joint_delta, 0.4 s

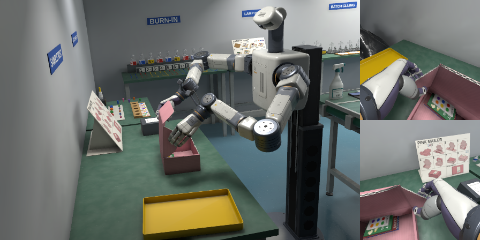R joints 93 54 -108 119 30 -55 136, 592 -154 982, 34 55 -76, 85 -53 -1, 28, tips 15 25 124, 21 69 126, 4 69 125, -13 69 121, -27 71 109. L joints 55 43 -64 120 18 -88 126, 592 143 981, 47 -42 -77, -66 -75 0, 28, tips 15 -25 125, 21 -68 125, 4 -68 125, -12 -69 121, -27 -71 109. Torso joints 702. Base. Camera 815 1592 1544, -16 -94 -31, -98 19 -7

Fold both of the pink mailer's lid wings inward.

R499499501500498498502499t500500500i500501499m500500500l500500500 L500499500499498501501499t500499500i500500500m500500501r500500500l500500500 B500500500
